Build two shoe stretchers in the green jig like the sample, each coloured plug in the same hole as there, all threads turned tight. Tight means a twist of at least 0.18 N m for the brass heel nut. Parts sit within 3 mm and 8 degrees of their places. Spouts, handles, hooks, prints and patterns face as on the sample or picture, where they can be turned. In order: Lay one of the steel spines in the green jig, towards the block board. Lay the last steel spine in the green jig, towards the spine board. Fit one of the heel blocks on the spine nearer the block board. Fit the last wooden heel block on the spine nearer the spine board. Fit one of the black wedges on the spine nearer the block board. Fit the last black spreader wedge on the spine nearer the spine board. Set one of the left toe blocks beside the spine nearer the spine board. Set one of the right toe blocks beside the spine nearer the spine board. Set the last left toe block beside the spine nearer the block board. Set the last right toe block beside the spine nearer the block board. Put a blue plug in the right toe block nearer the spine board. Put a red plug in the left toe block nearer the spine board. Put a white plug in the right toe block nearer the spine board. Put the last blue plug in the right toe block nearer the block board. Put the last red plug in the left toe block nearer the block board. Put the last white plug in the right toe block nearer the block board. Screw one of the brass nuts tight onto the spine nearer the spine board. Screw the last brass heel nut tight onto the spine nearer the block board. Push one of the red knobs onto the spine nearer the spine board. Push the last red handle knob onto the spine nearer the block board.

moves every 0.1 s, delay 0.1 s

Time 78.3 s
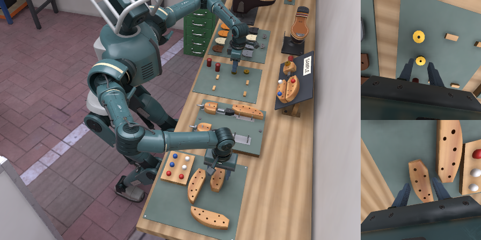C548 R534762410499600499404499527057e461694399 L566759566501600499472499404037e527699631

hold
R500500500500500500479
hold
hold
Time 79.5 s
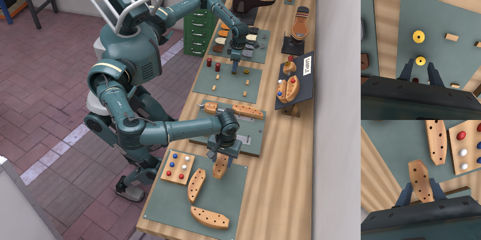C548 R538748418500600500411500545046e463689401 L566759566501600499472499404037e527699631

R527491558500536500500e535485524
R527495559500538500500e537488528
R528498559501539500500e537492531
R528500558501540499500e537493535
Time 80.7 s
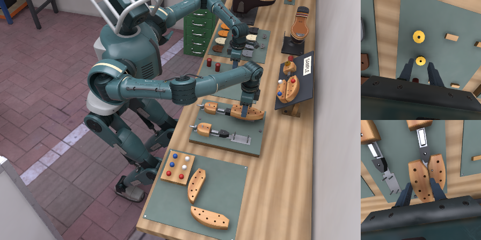C548 R566751482500600499526501596046e502685443 L566759566501600499472499404037e527699631

hold
R499500499500500500500
hold
hold
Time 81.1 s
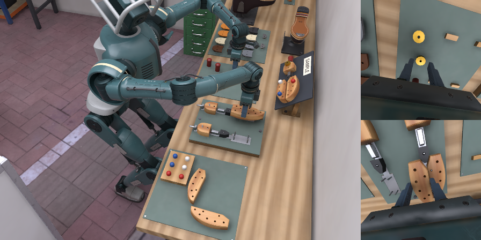C548 R566751481500600499527501596046e502685443 L566759566501600499472499404037e527699631

R500500499
R499501499500501500500
R499504499
R500505500
R500506500
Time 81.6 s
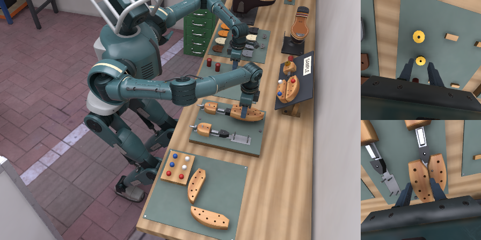C548 R565752481500600499528501596046e502685443 L566759566501600499472499404037e527699631

R500506500
R500506500
R500505500
R500505500
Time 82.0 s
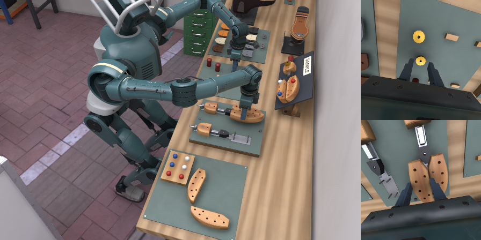C548 R566755481500600499528501596046e502686443 L566759566501600499472499404037e527699631

R500506500
R500506500
R500505500
R500503500
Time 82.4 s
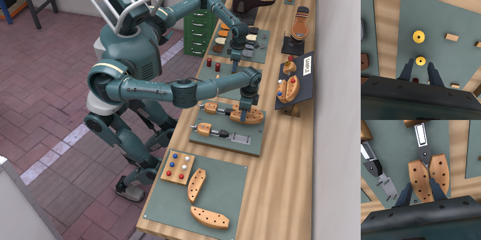C548 R566757481500600499528501596046e503687443 L566759566501600499472499404037e527699631

hold
hold
R500501500500500500511
hold
hold
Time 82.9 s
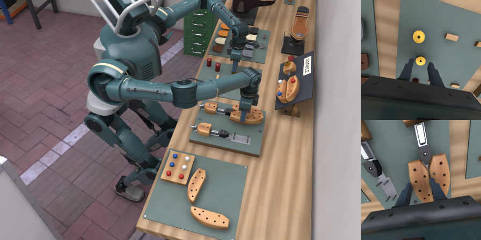C548 R566757481500600499528501596047e503688442 L566759566501600499472499404037e527699631

hold
R500498500
R500493501
R498488495
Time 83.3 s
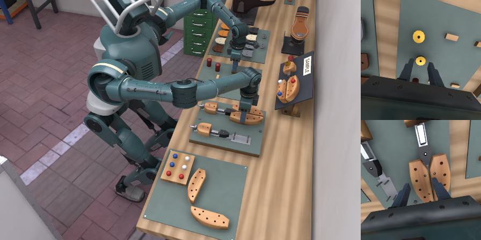C548 R565757481500600499527501596057e503688442 L566759566501600499472499404037e527699631

R493484482
R488485465
R483490451
R479494442e471491460
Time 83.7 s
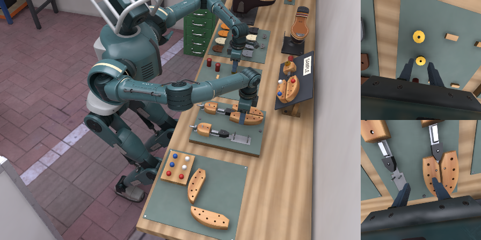C548 R562751471500600499528501596057e499684436 L566759566501600499472499404037e527699631

R478497438
R478498438
R477500439
R477500439
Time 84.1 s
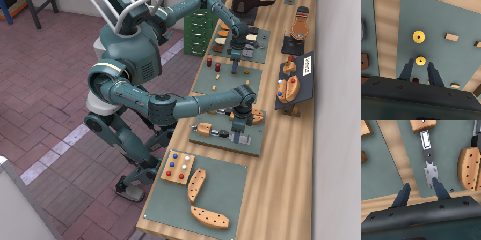C548 R553749444500600500528500596057e486682419 L566759566501600499472499404037e527699631

R478500438
R478500439
R478500439
R478501438e474504485
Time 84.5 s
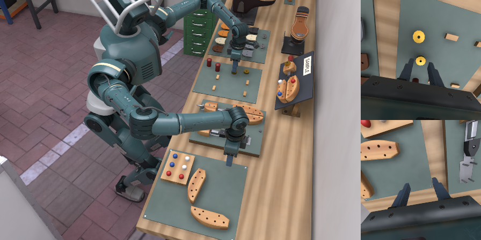C548 R544749418500600500527500596057e472685407 L566759566501600499472499404037e527699631

R477501438500501501500e477504488
R477502439e481507490
R478504440e485509492
R479508441e489508495
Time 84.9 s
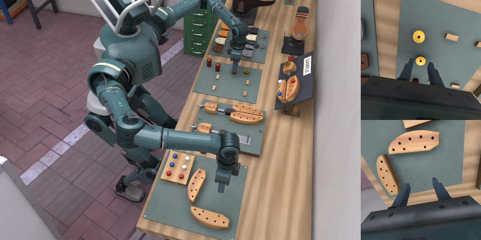C548 R535750391499600500528500596057e462687401 L566759566501600499472499404037e527699631

R480514444
R484518455
R490519473
R496515488
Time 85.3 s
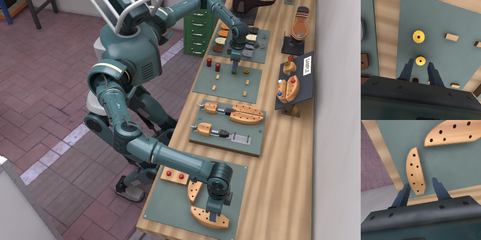C548 R527757368499600500528500596057e460693399 L566759566501600499472499404037e527699631

hold
hold
hold
R500500500
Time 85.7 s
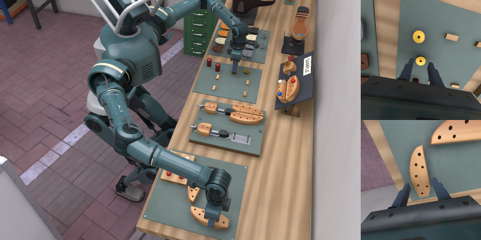C548 R527759368499600500528500596057e460694399 L566759566501600499472499404037e527699631

R500501500
R500503500
R500507500
R500513500
R500517500
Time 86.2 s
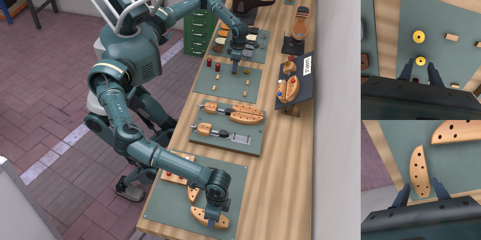C548 R527760368499600500528501596057e460694399 L566759566501600499472499404037e527699631

R500513500
hold
hold
hold
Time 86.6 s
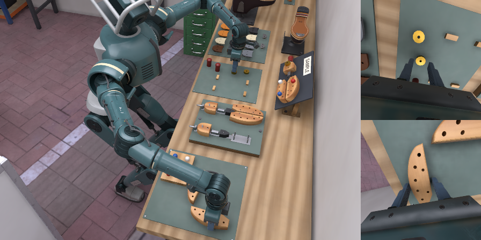C548 R527765368499600500528500596057e460696399 L566759566501600499472499404037e527699631

R500500500500500500479
hold
hold
hold
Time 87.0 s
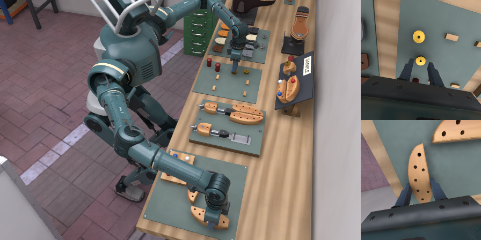C548 R527765368499600500528501596046e460696399 L566759566501600499472499404037e527699631

R500499500
R500487500
R500473501500499500500
R504465512500487500500
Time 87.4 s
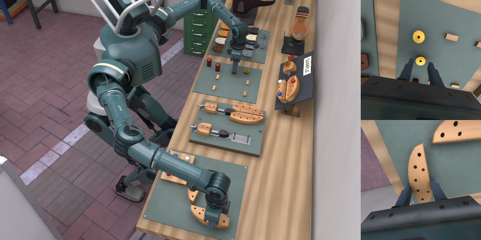C548 R527762367499600500528501596046e460696398 L566759566501600499472499404037e527699631

R509466526500473500500
R515473539500462500500
R519482548500456500500e504488504
R520490551500453500500e508490505
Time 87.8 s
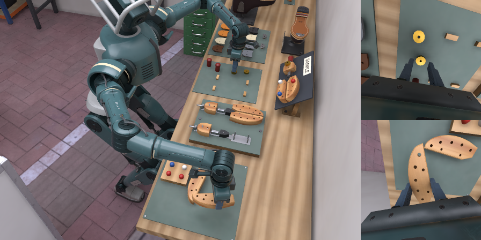C548 R532749380500600499485501599046e459690399 L566759566501600499472499404037e527699631

R519495550500453500500
R518498548501453500500
R518499546501453500500
R517500546500453500500
